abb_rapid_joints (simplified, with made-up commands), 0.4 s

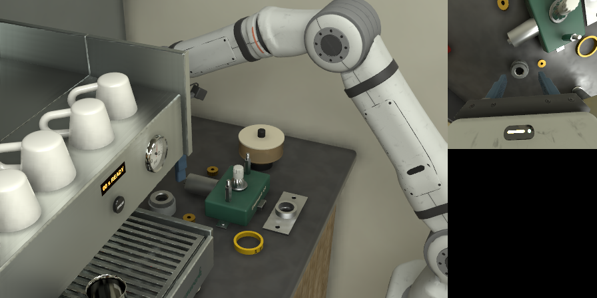R joints 7 32 85 0 63 107, 644 -76 109, -1 0 -100, -91 41 1, 68. Torso joints 502. Base. Camera 121 906 864, 32 -78 -54, -93 -37 0
MoveAbsJ [7.3,32.2,85.5,-0.3,62.8,106.8], v10, fine, tool0;
g_MoveTo 68.2;
Set_torso [501.8];
Set_base [0.0,0.0,0.0];

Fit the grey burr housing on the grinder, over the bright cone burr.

MoveAbsJ [6.4,36.2,85.5,-0.1,58.2,85.1], v150, fine, tool0;
Set_base [-0.1,0.0,0.0];
